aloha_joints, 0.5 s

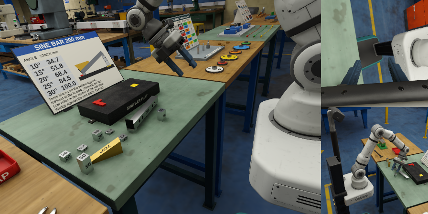R joints 5 24 112 -14 81 -81, 410 -83 170, -59 -19 -78, -81 18 56, 56. Torso joints 544. Base. Camera 174 554 389, 43 -77 -47, -89 -44 -10
[0.082, 0.419, 1.950, -0.247, 1.408, -1.417, 0.51, 0.544, 0.000, 0.000, 0.000]

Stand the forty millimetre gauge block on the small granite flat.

[0.213, 0.399, 2.068, 0.324, 0.923, -1.898, 0.51, 0.544, 0.000, 0.000, 0.000]
